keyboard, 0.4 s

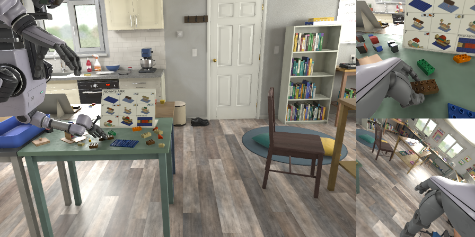R -370 103 802, 0 100 0, 99 0 17, 96, tips 15 -12 123, 26 105 124, 5 106 125, -16 106 122, -40 102 103. L -512 652 1630, 55 82 15, 39 -10 -92, 17, tips 15 -23 125, 22 -66 126, 5 -44 74, -11 -40 66, -27 -37 60. Base. Camera 668, -1 31 95, 100 3 0

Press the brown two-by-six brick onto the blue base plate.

L> d3 r10 s2 e1 x17 thumb 1 -11 -3 index -1 8 -3 middle 0 0 -3 ring 0 0 -3 little 0 0 -4
